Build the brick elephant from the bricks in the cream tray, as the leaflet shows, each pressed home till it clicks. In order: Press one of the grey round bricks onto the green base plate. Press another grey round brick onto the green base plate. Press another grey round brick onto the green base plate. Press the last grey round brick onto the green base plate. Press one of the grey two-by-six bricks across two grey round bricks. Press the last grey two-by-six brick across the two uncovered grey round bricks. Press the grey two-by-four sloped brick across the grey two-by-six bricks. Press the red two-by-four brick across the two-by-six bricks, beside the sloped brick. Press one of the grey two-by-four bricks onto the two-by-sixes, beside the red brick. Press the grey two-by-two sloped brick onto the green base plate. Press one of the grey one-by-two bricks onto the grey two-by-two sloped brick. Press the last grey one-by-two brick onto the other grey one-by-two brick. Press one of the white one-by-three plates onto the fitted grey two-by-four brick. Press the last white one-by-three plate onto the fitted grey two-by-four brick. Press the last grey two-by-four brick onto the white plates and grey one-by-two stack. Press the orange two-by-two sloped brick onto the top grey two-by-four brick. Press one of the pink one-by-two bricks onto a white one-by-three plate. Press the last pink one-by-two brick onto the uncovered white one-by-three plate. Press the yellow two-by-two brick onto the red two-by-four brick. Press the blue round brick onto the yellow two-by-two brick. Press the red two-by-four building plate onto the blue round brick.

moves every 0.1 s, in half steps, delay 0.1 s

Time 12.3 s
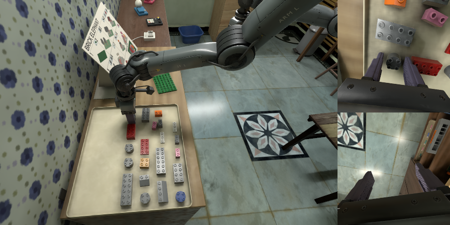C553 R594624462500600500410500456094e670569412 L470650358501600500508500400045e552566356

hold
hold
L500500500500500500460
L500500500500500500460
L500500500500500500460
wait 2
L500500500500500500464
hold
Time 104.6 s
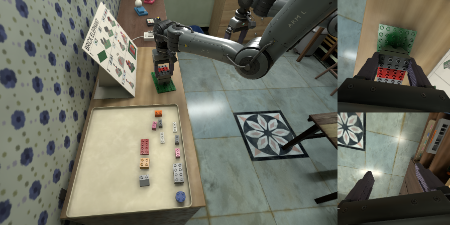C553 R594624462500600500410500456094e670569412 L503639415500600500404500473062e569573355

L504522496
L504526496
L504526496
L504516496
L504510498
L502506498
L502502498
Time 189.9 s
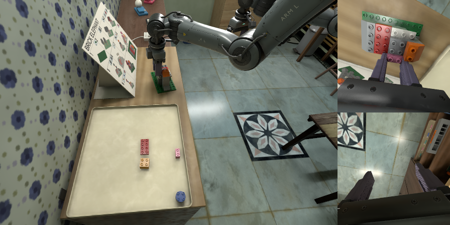C553 R594624462500600500410500456094e670569412 L495634413497600499528500404037e566570362

L500498500
hold
hold
hold
Le499496510
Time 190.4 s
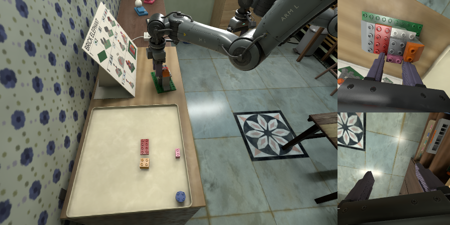C553 R594624462500600500410500456094e670569412 L495634413497600499528500404040e566570361

hold
Le495494520
Le494492525
L500494502
L500482500
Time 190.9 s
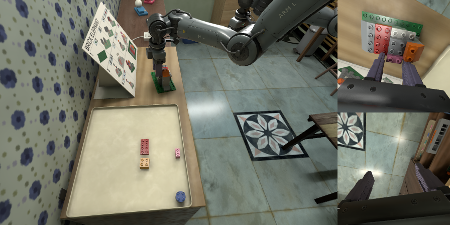C553 R594624462500600500410500456094e670569412 L495634413497600500528500404040e565569366

L500468494
L503454482
L509456461500502500500
L519476426500506498500e496514420
L527496400500508498500e518516411
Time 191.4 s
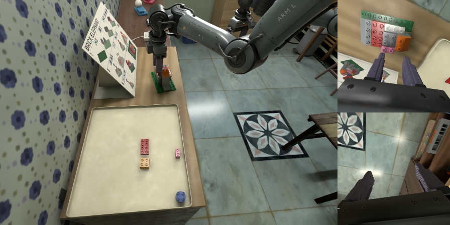C553 R594624462500600500410500456094e670569412 L496624407497600500527501404040e562570356

L530512386500510498500e542518411
L529522378500510498500e559516422
L529528378500510498500
L529530378500510498500
L531532379498508498500
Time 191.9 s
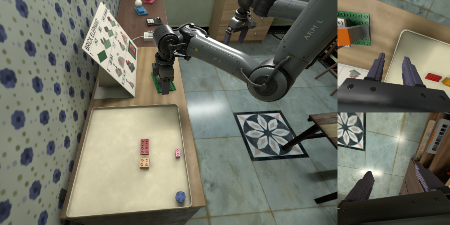C553 R594624462500600500410500456094e670569412 L504628375498600501518501402040e574575335

L531534377498508500500
L529534378500510500500
L529532380500510498500
L527532380498508500500
L528532382498508500500
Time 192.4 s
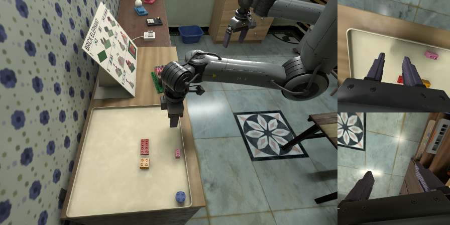C553 R595624462500600500410500456094e670569412 L513637341500600501509501400040e595575337

L528530394498510498500
L522526410498508500500
L512518443500504500500
L506508473
L501502492
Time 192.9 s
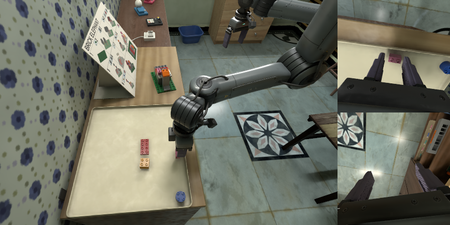C553 R595624462500600500410500456094e670569412 L519643317500600501503501400040e599575347

hold
hold
hold
hold
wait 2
L498508500e489500509
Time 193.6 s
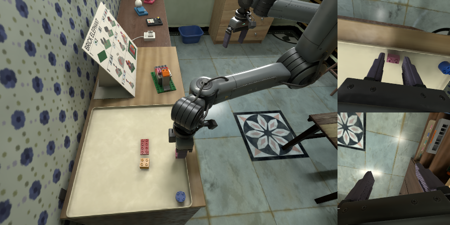C553 R594624462500600500410500456094e670569412 L519644317500600500503500400040e599575348

L498516500e483500517
L498524500
L500528500
L500522500
L498512500
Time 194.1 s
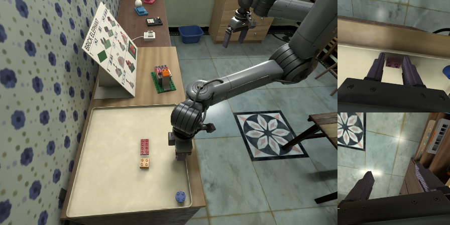C553 R594624462500600500410500456094e670569412 L519649317500600500503500400040e595575352

hold
L500502500
hold
hold
L500500500500500500460
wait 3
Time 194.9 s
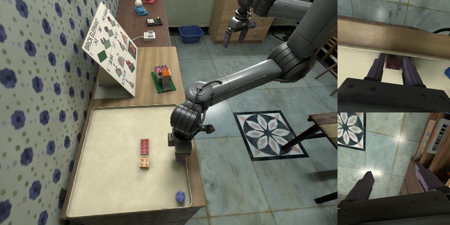C553 R594624462500600500410500456094e670569412 L519650317500600500503500400040e594575353

hold
hold
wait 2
L500484500
L500466504
L497456520500498500500
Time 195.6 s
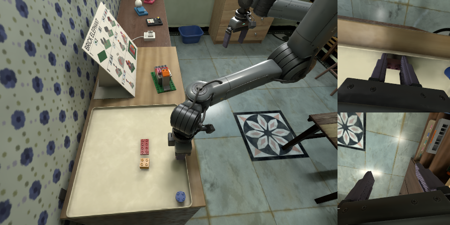C553 R594624462500600500410500456094e670569412 L518649317500600500503500400030e595575352

L495452544500496500500
L494456581500494500500
L492464607500494500500
L491466621502492500500
L491466625502490500500
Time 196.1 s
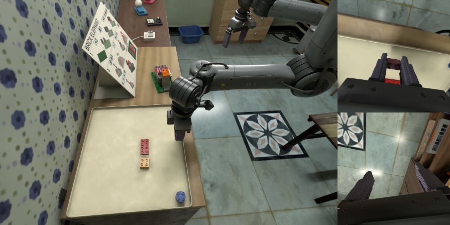C553 R595624462500600500410500456094e670569412 L517637333499600499507499400030e601575337

L491466625502492500500
L489466627502492498500
L489464627502490500500
L487464625502490500500
L489466627502492500500
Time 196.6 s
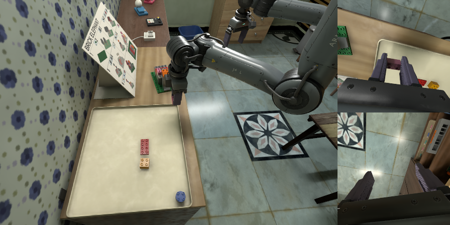C553 R594624462500600500410500456094e670569412 L515628367500600499516499401030e584574324

L487468627502492500500e415494550
L487480627502490500500
L485492625502490500500
L490500617500492500500
L491504599500494500500
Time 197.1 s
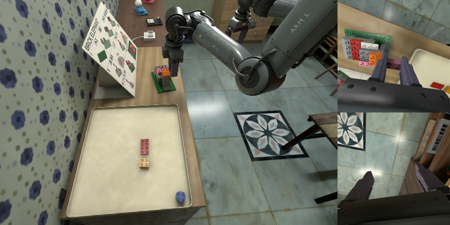C553 R594624462500600500410500456094e671569412 L513622402500600500524500403030e565573340

L493504567502496502500
L499502536
L499502512
L498500502500500500500
hold
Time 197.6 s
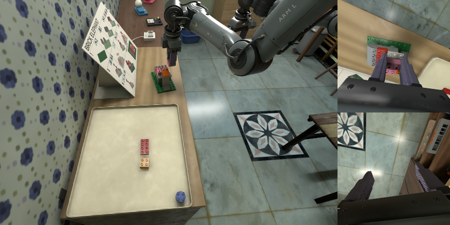C553 R595624462500600500410500456094e670569412 L511623418500600500527500404030e564571354

hold
hold
L500500500
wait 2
L500510500
L500522500
L500536500
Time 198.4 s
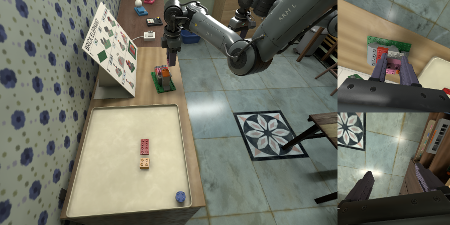C553 R594624462500600500410500456094e670569412 L511624418500600500527500404030e564571355

L500544500
L500532500
L496514500500502500500
L494506498
L498506500
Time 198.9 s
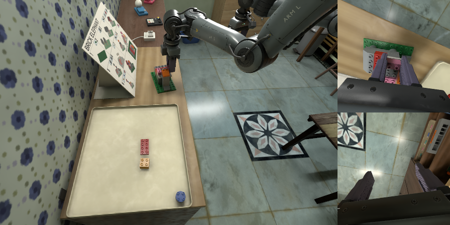C553 R595624462500600500410500456094e670569412 L511632417500600500527500404030e570572360

L502506500
L500504500
hold
hold
L502508500
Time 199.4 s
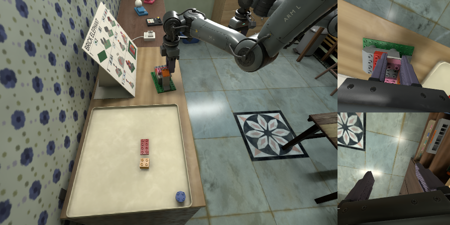C553 R594624462500600500410500456094e670569412 L511633418500600500527500404030e571571361

L502512498
L502510498
L502510498
L502506498
L502504498
L500502500
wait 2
L502500500500500500512
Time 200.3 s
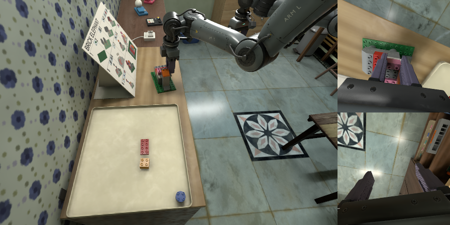C553 R594624462500600500410500456094e670569412 L510634418500600500527500404030e571572361

hold
hold
hold
hold
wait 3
L498486500
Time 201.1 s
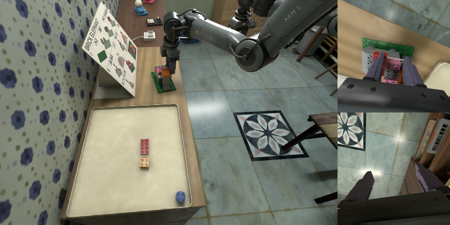C553 R594624462500600500410500456094e670569412 L511634418500600500527500404042e571572361

L498468496
L495454484
L492454467500502500500
L485470433500506500500
L481490403500508500500
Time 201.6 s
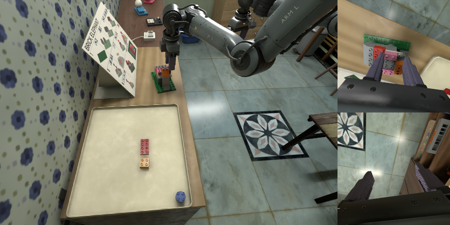C553 R594624462500600500410500456094e670569412 L510625414500600500526500403042e565572353

L478504385500508498500
L473510380500508498500
L471518378500510500500e533506458
L473526378498510500500
L473530378498508500500
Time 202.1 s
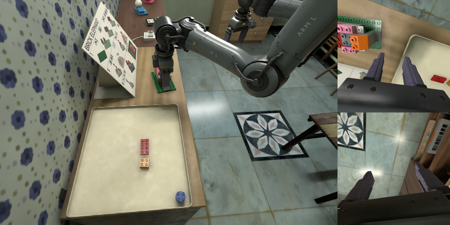C553 R594624462500600500410500456094e670569412 L503626384500600501518501402042e571574337

L473530378500508500500
L473530378500510500500
L473530378498510502500
L473528378498510502500
L473528378498508500500
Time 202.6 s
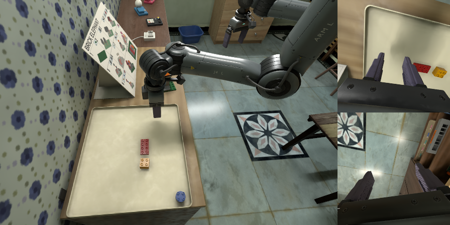C553 R594624462500600500410500456094e670569412 L496634350500600501509501400042e579575338

L471530378498508500500
L471528380500510500500
L474526390500510500500
L477522403498508502500
L483516437
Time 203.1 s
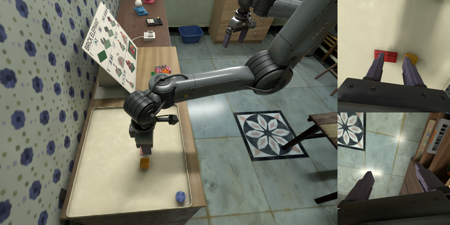C553 R594624462500600500410500456094e671569412 L489641316501600501500501400042e571574340

L492510469500502500500
L495504490
L498500498
hold
hold
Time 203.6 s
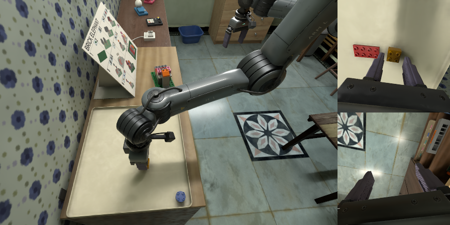C553 R594624462500600500410500456094e670569412 L486644307500600500498500400042e567573339

hold
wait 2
L498508500
L498516500
L498524500500498500500
L500528500
